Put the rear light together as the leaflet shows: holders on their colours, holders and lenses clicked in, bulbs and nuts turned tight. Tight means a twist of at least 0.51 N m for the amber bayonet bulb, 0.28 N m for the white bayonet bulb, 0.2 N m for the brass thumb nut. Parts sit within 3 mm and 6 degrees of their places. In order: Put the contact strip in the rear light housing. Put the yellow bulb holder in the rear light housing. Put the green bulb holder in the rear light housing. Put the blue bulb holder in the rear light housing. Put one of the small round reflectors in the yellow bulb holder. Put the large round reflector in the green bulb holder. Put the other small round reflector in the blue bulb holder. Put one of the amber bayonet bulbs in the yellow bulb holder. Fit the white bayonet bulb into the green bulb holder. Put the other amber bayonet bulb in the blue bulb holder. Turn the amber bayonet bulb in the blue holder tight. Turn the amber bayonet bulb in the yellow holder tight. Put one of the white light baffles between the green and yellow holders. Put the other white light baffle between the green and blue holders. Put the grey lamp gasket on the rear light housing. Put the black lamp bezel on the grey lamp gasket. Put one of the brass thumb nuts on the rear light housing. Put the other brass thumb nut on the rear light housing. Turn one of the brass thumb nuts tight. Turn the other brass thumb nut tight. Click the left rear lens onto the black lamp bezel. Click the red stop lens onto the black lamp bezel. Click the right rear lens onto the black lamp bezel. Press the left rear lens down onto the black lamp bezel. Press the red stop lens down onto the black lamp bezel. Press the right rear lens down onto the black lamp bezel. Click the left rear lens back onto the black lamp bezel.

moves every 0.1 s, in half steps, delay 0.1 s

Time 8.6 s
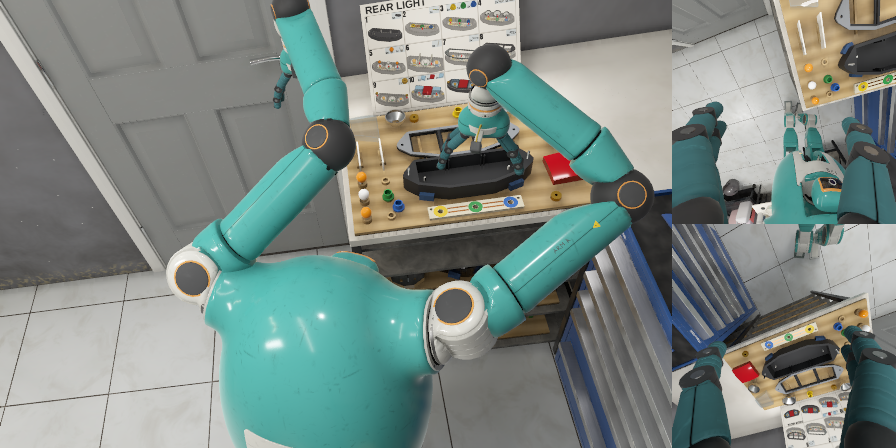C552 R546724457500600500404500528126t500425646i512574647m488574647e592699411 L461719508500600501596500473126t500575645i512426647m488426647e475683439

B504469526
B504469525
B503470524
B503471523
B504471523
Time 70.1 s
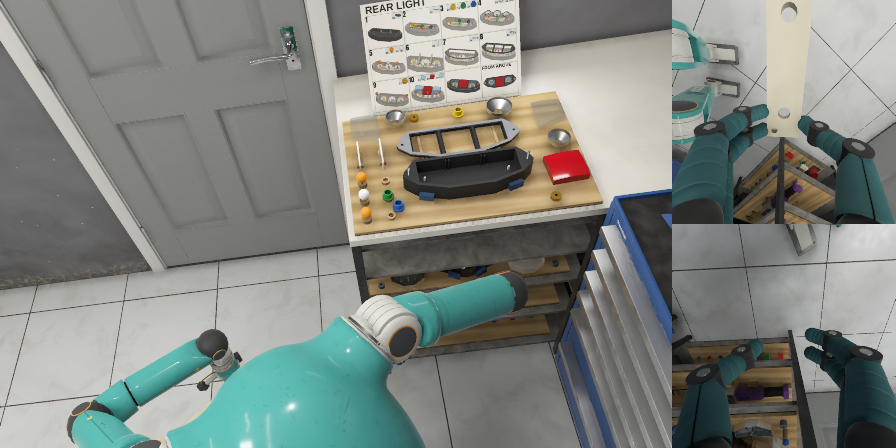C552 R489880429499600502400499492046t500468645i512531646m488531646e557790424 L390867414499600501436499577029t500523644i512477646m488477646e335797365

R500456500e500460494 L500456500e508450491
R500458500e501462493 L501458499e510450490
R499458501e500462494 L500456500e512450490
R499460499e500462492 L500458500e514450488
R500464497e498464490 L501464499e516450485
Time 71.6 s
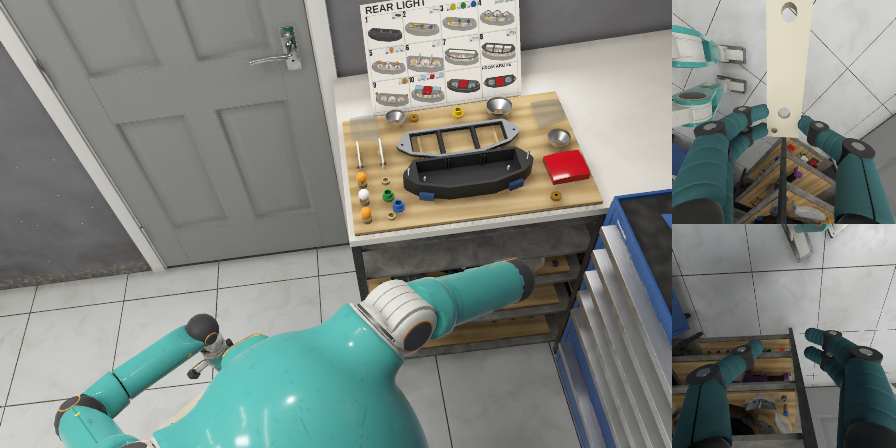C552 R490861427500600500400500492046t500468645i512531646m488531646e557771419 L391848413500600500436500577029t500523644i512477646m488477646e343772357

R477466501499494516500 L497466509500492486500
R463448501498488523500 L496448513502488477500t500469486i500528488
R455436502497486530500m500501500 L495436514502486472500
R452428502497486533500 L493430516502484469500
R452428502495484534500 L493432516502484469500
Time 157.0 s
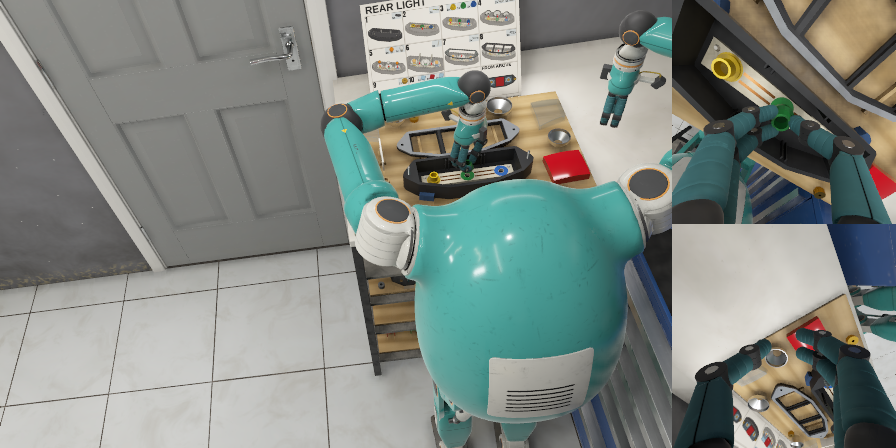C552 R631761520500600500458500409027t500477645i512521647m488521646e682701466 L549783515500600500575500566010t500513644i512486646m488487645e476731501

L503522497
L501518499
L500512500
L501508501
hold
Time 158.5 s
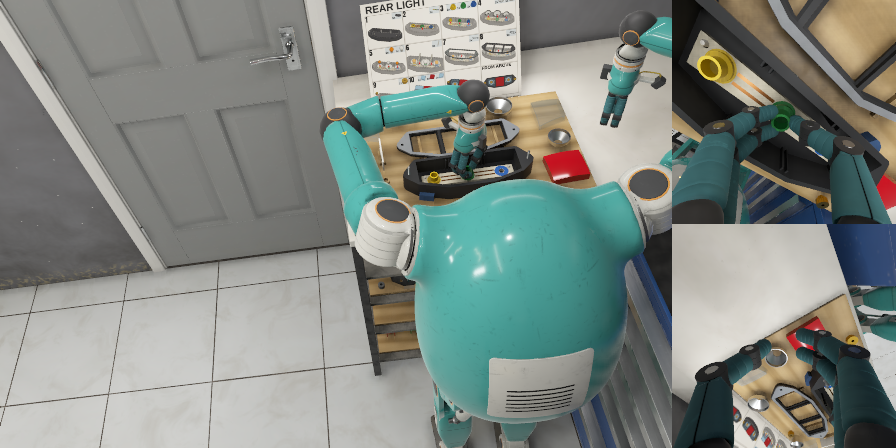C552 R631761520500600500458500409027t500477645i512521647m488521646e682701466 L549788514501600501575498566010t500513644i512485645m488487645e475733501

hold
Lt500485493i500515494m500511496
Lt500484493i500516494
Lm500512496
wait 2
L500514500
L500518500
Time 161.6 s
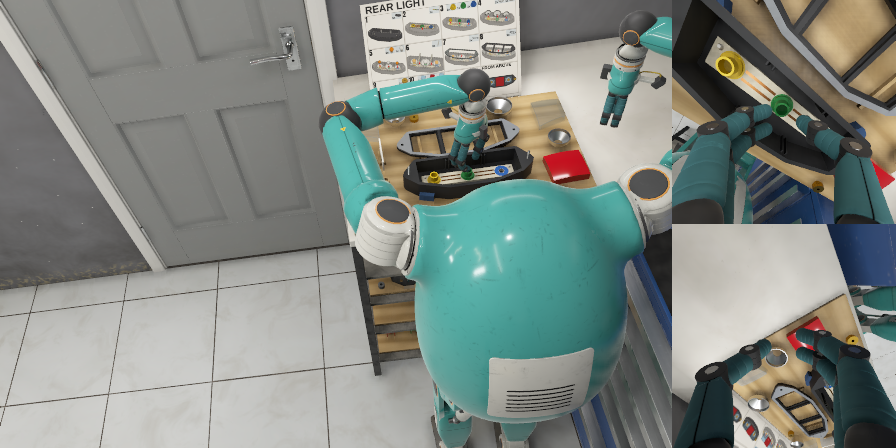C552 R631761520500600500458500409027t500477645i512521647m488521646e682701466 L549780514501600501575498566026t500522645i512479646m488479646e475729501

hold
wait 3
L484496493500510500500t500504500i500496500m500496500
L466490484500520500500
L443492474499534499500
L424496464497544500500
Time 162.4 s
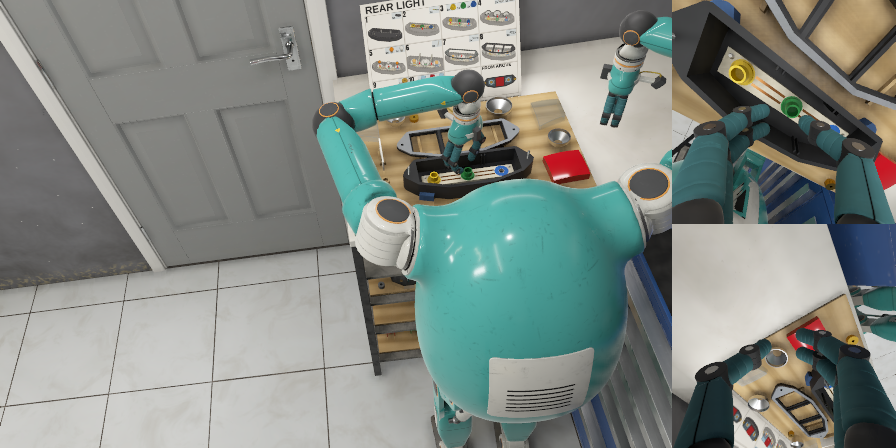C552 R631761520500600500458500409027t500477645i512521647m488521646e682701466 L544779512501600501581498558033t500526645i512476647m488476646e471729500

L414500460499550501500
L409500459500554500500
L411500458499554501500
L412500459499552501500
L414500460499550501500
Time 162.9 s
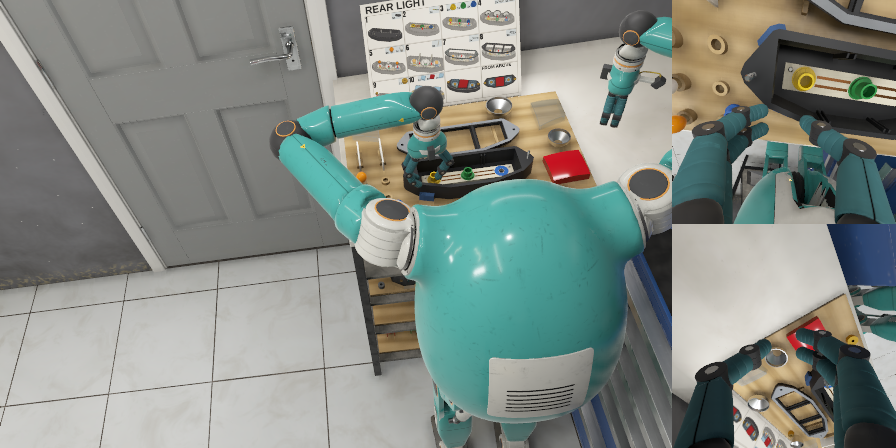C552 R631761520500600500458500409027t500477645i512521647m488521646e682701466 L520779500501600501599499513034t500526645i512475647m488475646e449728488

L421504462497548500500
L444518472497534500500
L470530485500518500500
L490522496500508500500
L497508500
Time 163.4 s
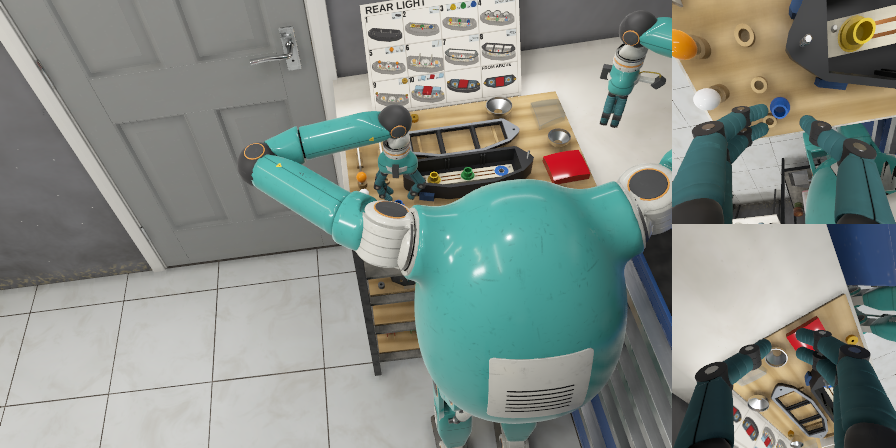C552 R631761520500600500458500409027t500477645i512521647m488521646e682701466 L505783493501600500598499481034t500526645i512475647m488475646e433727473

hold
hold
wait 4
L500516500501500501500
L499530499
L500532497501500501500
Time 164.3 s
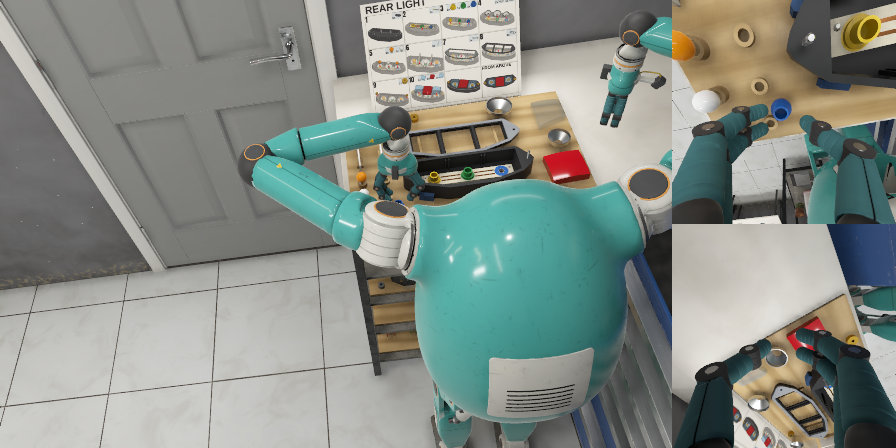C552 R631761520500600500458500409027t500477645i512521647m488521646e682701466 L505784493500600500598500481034t500526645i512475647m488475646e433728473

L500526497e499506499
hold
L500504500
hold
hold
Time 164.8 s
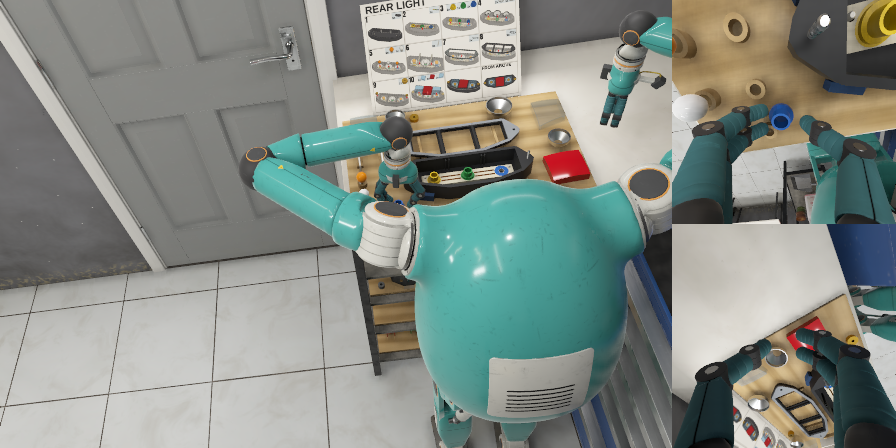C552 R631761520500600500458500409027t500477645i512521647m488521646e682701466 L504790493499600501598501481034t500526645i512475647m488475646e433730472

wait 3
Lt500492500i500508500m500508500
Lt500496500i500502500m500502500
Lt500486495i500511497m500510497
Lt500495500i500505500m500505500
Lm500503501
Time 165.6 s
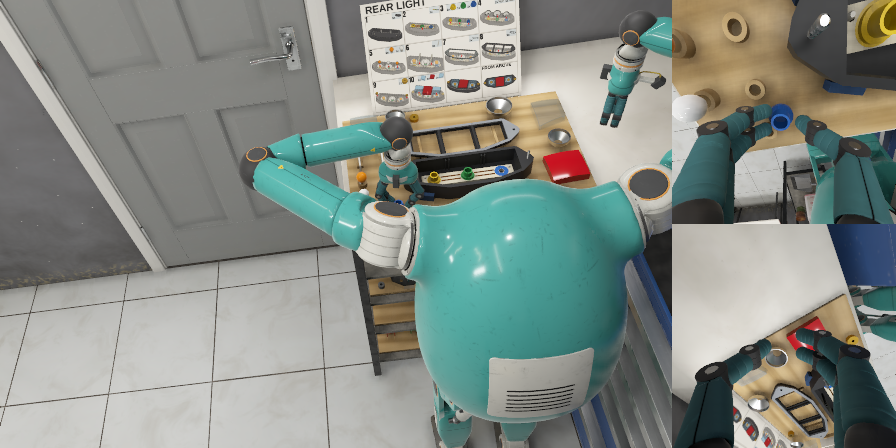C552 R631761520500600500458500409027t500477645i512521647m488521646e682701466 L505790493499600501598501481023t500520645i512480646m488480646e433730473

Lt500503502i500502501m500502501
Lt500501500i500500501m500501500
Lt500487495i500510497m500510497
Lt500476488i500518492m500518492
Lt500474486i500521490m500520491
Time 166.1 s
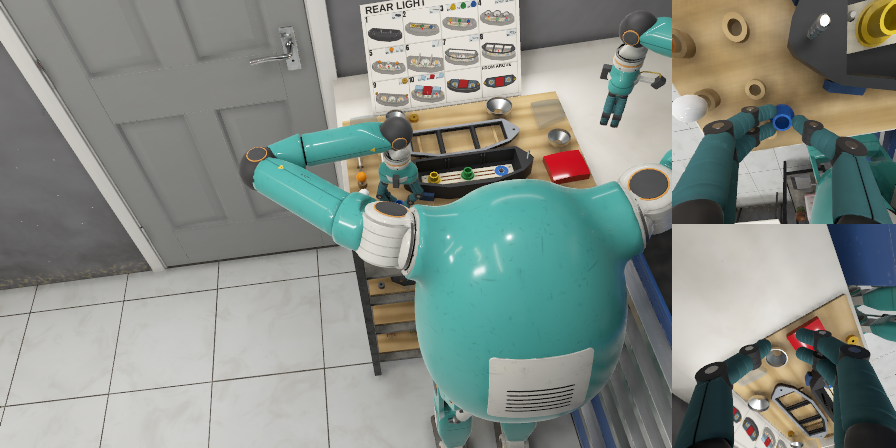C552 R631761520500600500458500409027t500477645i512521647m488521646e682701466 L505790493499600501598501481014t500516644i512485647m488485646e433730473

Lt500479489i500519491m500517492
Lt500481491i500518492m500515494
Lt500482492i500517493
Lt500483492m500514494
Lt500483493i500516494m500513495
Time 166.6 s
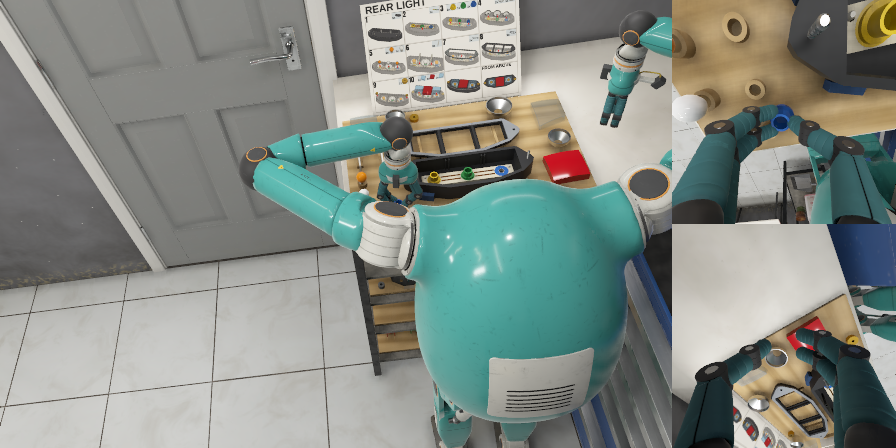C552 R631761520500600500458500409027t500477645i512521647m488521646e682701466 L505790493499600501598501481009t500513643i512486646m488487645e433730473

L500492500t500484493i500515494m500512495
L499478501t500485493i500514494
L499460501t500486494m500511496
L501444501t500487494i500513495m500510496
L519440506500492500500
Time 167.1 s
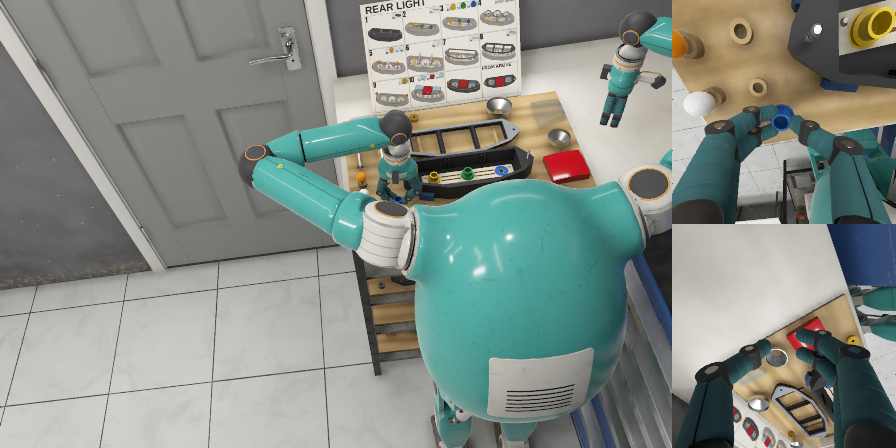C552 R631761520500600500458500409027t500477645i512521647m488521646e682701466 L504785493499600501598501481010t500513644i512486646m488487645e433728472

L547450517500478500500i500512495
L577468529500464500500t500488495m500509497
L596486535499456501500
L603498536499454501500
L604502535500452500500
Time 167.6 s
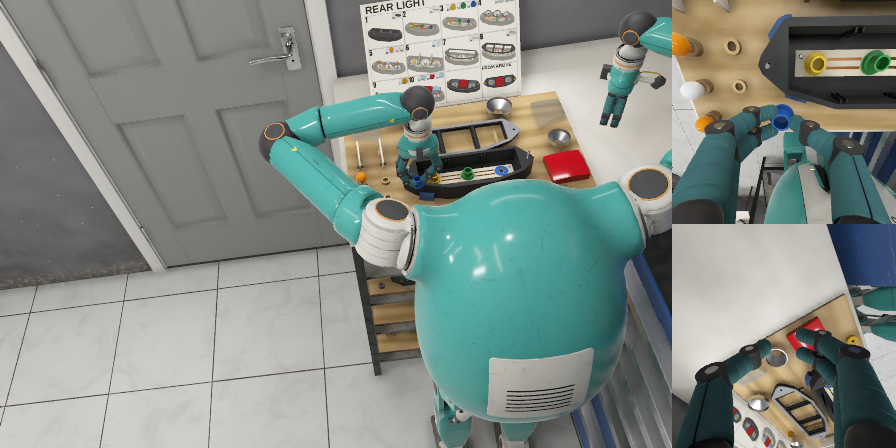C552 R631761520500600500458500409027t500477645i512521647m488521646e682701466 L520774498499600501600501505010t500513644i512486646m488487646e447725486

L604500535501452499500t500489495i500511496
L604500535503452500500e601492545
L603500536501452501500m500508497
L603500536500452500500
L602506535501454499500t500489496i500510496
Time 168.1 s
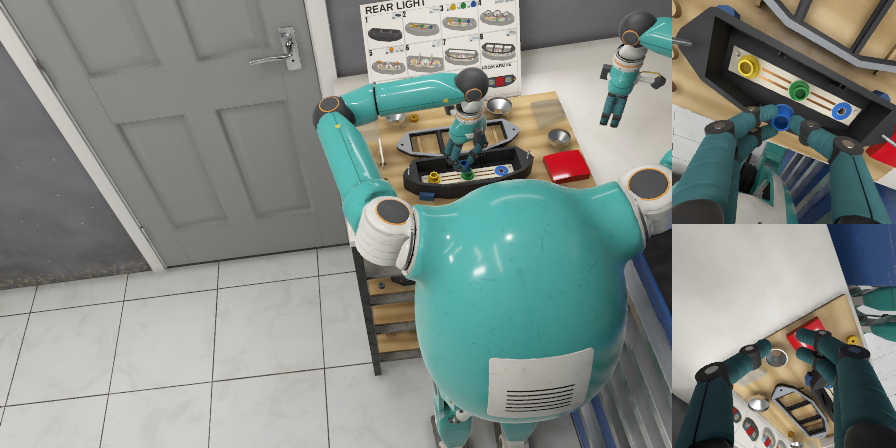C552 R631761520500600500458500409027t500477645i512521647m488521646e682701466 L548774508499600500587501549010t500513644i512486646m488487646e475725501

L596514532501456499500
L573528524501466499500
L540544513501482499500
L511540505t500490495m500507497
L501518501t500490496i500509497
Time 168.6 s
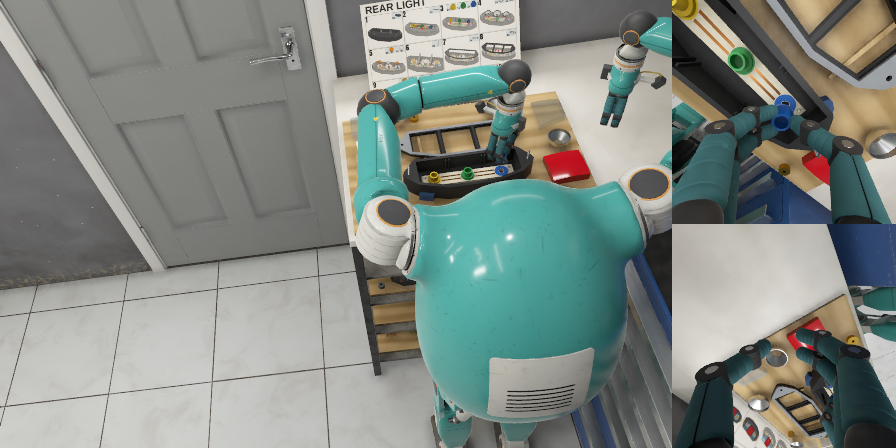C552 R632761520500600500458500409027t500477645i512521647m488521646e682701466 L570780516499600499566501575011t500514645i512486646m488487646e497727504

L500504500501500499500t500491496m500507498
hold
hold
hold
L500510500501500499500
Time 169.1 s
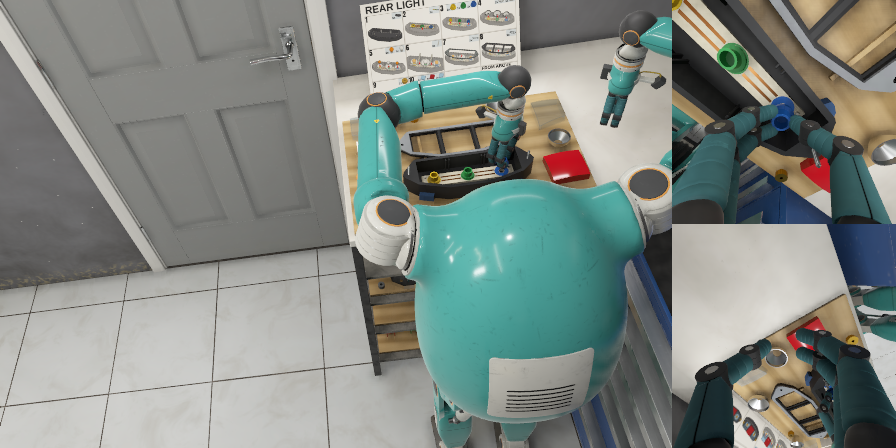C552 R631761520500600500458500409027t500477645i512521647m488521646e682701466 L570783516500600500566500575011t500514644i512485646m488486646e497728504

L501518499504500498500m500507497
L501520499
L500518500t500492497i500508497
L501512501m500506498
L503508500
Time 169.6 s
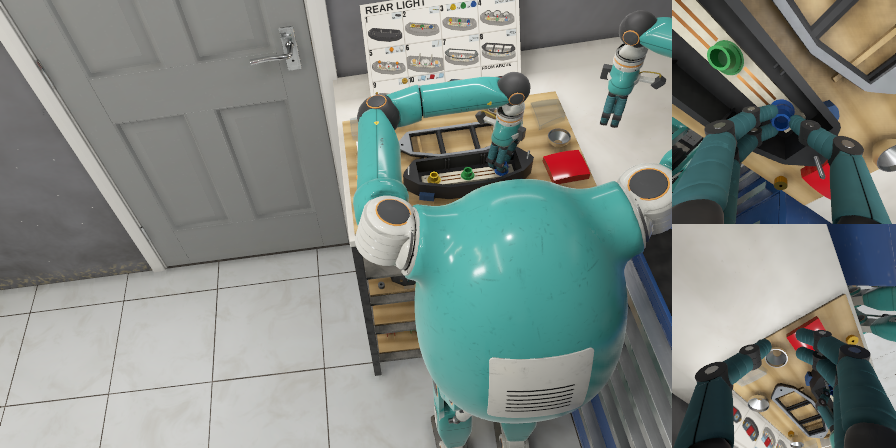C552 R631761520500600500458500409027t500477645i512521647m488521646e682701466 L570787516501600502566498575011t500514644i512485646m488487646e496731504

L501506501
L499504501
L499504499
Lt500491496i500509497
L501504499
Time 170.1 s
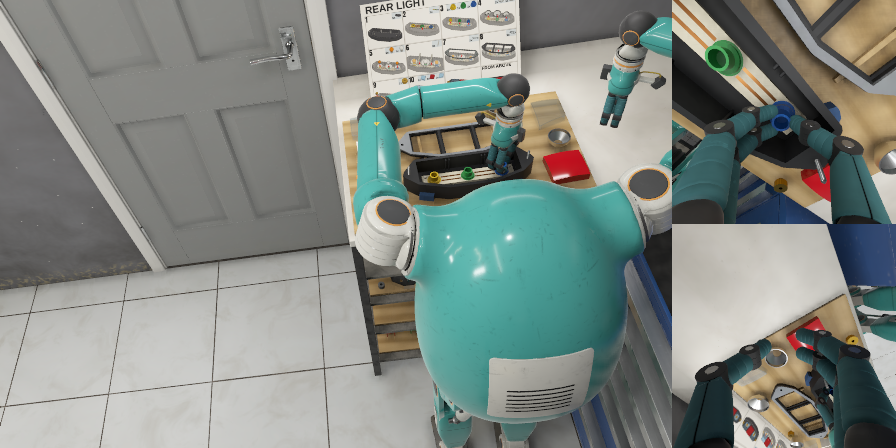C552 R631761520500600500458500409027t500477645i512521647m488521646e682701466 L570787516501600502566498575011t500514645i512485646m488487646e496731504

L503504500
hold
L500506500t500490496m500508497
L500512500i500510497
L500516500
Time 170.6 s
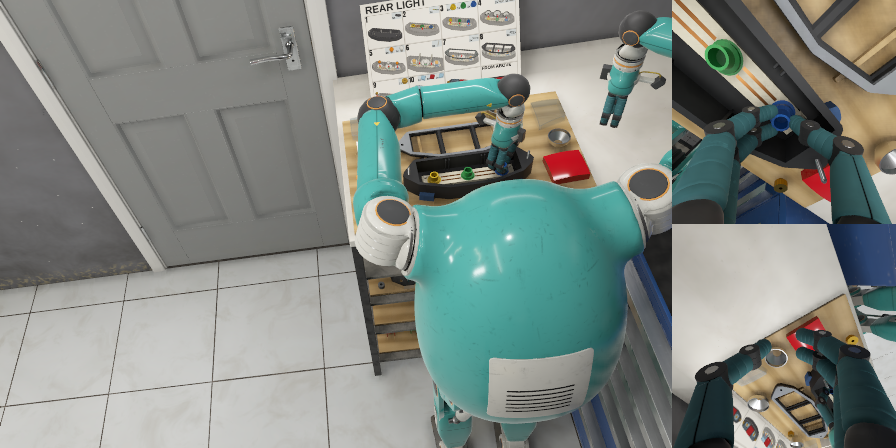C552 R631761520500600500458500409027t500477645i512521647m488521646e682701466 L570787516501600502566498575011t500513644i512485646m488486646e496731504

L501516501i500509497
L501514501
hold
Lt500489496i500510497m500509497
Lt500489495i500511496
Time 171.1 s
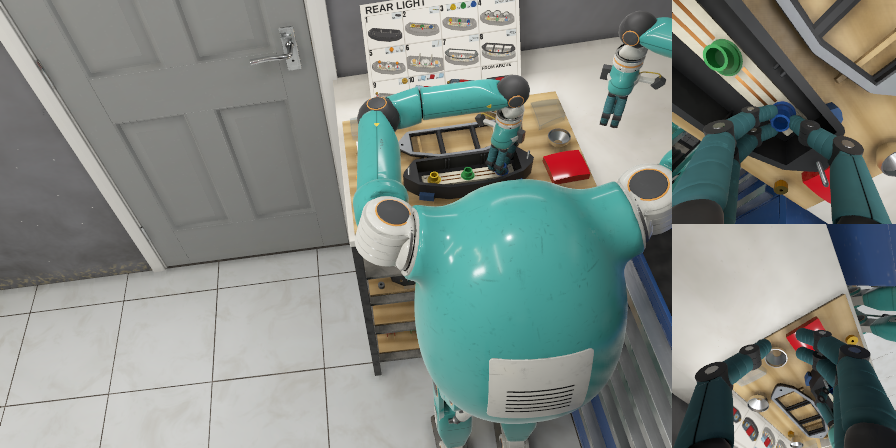C552 R631761519500600500458500409027t500477645i512521647m488521646e682701466 L570788516501600502566498575010t500513644i512485646m488486646e496731504

Lt500488495m500510496
Li500512496
L501516501
L501520501t500487495i500513496m500511496
L501522501t500487494
L500522500t500486494
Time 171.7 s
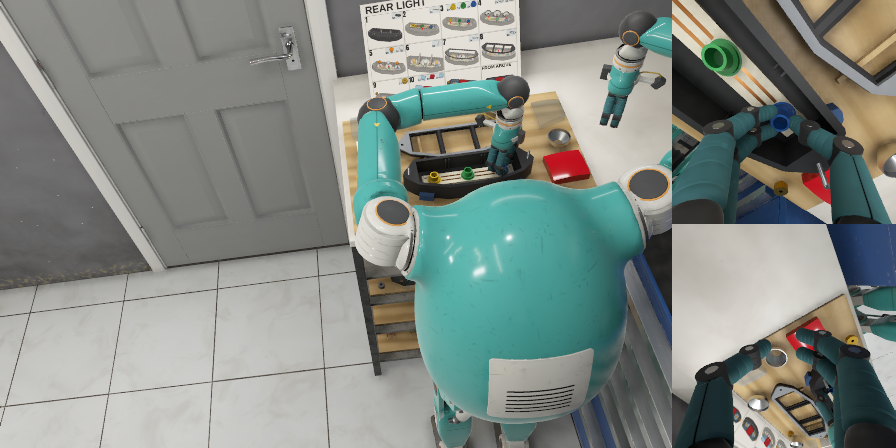C552 R631761519500600500458500409027t500477645i512521647m488521646e682701466 L570789516501600502566498575010t500513644i512485645m488487645e496732504

hold
hold
L500518500t500489495i500510497m500508497
L500514500t500496498i500503499m500503499
L500512500t500501500i500499500m500499500
L500508500t500502500i500498500m500498500
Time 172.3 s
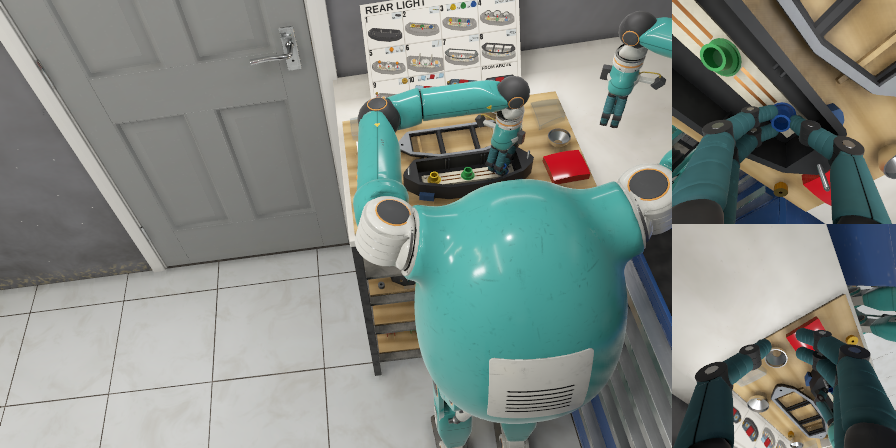C552 R631761520500600500458500409027t500477645i512521647m488521646e682701466 L570789516500600502566498575011t500514644i512485645m488487645e496732504

L500504500t500503500i500496501m500496501
L500500500t500503500i500495501m500495501
Lt500503500i500495501
Li500496501m500496501
Li500498500m500497500
L500500500t500502501i500499501m500498501
L500498500t500503501m500498501
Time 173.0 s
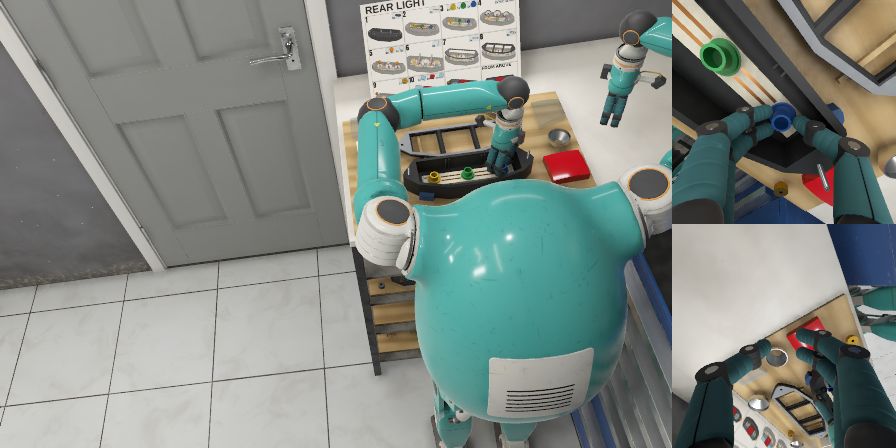C552 R631761520500600500458500409027t500477645i512521647m488521646e682701466 L570789516501600502566498575022t500519644i512480646m488481645e496732504

L500484500t500503501
L500468500
L500460500i500499500m500499500
L500462500t500501500
L500476500
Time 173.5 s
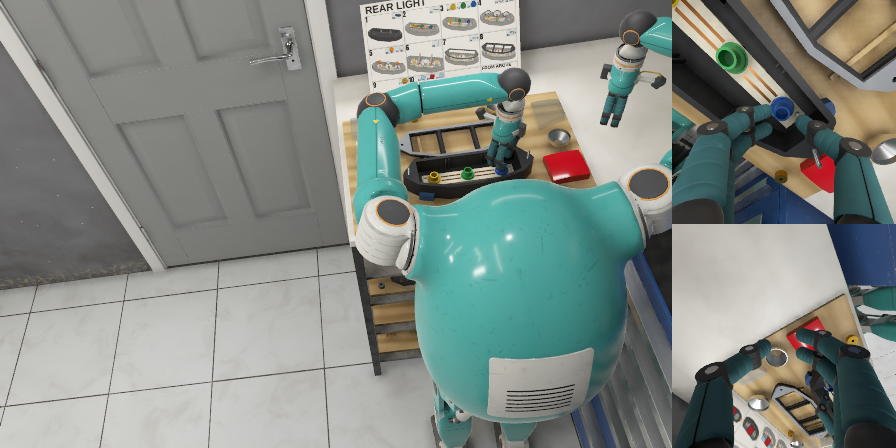C552 R631761520500600500458500409027t500477645i512521647m488521646e682701466 L570782516501600502566498575026t500522645i512479646m488479646e496729504

hold
hold
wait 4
L486498512500494500500t500509500i500491500m500491500
L468494528500484500500t500518500i500483500m500483500
L449496546499476501500t500519500i500481500m500481500
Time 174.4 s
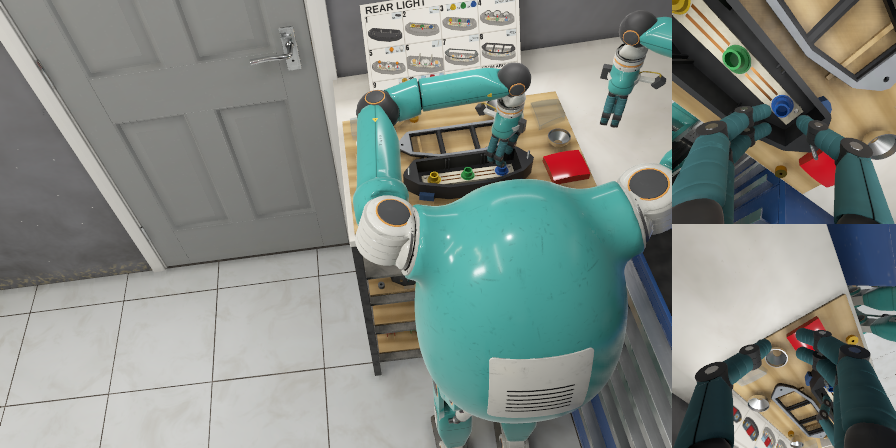C552 R631761520500600500458500409027t500477645i512521647m488521646e682701466 L569780516501600502564498576030t500524645i512477646m488477647e495727504

L435500557499470501500
L427502563500466500500
L423500565500464500500
L423500565500462500500
L424502566500462500500
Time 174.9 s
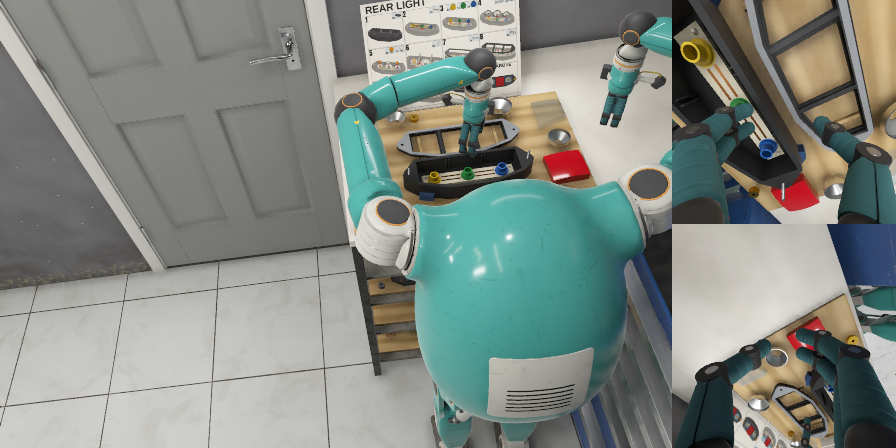C552 R631761520500600500458500409027t500477645i512521647m488521646e682701466 L552779532500600501540499592067t500542645i512458646m488459647e483726503

L424502566499464501500
L424500566499464501500
L426500565500464500500
L424502566501464501500
L424502566501464501500
